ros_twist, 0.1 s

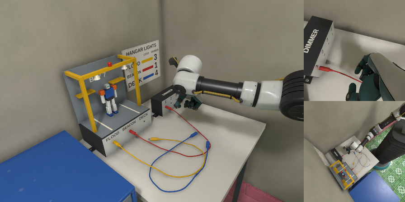R 452 -546 79, 44 7 -90, -55 -77 -33, 13, tips 17 28 106, 18 67 108, 7 43 74, -10 41 66, -21 39 60. Base. Camera 326 123 497, 31 -82 -48, -94 -32 -7

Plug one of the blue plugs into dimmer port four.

twist: {linear: {x: -0.046, y: 0.085, z: -0.039}, angular: {x: -0.07, y: 0.05, z: -0.61}}
gripper: {position: 0.013}
thumb: {thumb_x: 0.000, thumb_y: 0.000, thumb_z: 0.000}
index: {index_x: 0.000, index_y: 0.000, index_z: 0.000}
middle: {middle_x: 0.000, middle_y: 0.000, middle_z: 0.000}
ring: {ring_x: 0.000, ring_y: 0.000, ring_z: 0.000}
little: {little_x: 0.000, little_y: 0.000, little_z: 0.000}
cmd_vel: {linear: {x: 0.000, y: 0.000}, angular: {z: 0.00}}
